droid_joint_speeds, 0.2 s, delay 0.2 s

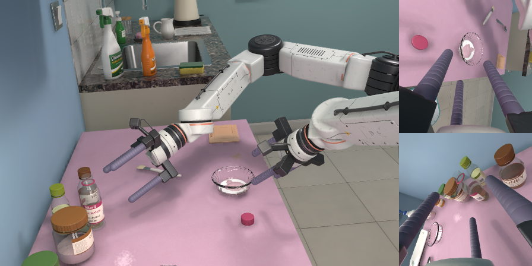R joints 101 60 69 102 14 28 71, 815 -259 112, 91 27 -32, 28 -96 0, 102. L joints 121 22 67 124 54 35 130, 482 -171 101, 33 -66 -67, 11 -68 72, 71. Torso joints 566. Camera 907 662 615, -28 -87 -40, -94 33 -6

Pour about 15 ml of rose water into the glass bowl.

[-0.10, -0.08, 0.02, -0.11, -0.09, 0.00, 0.07, 0.12, -0.10, -0.05, 0.00, -0.13, 0.26, -0.06, -0.07, 0.39, 0.000]
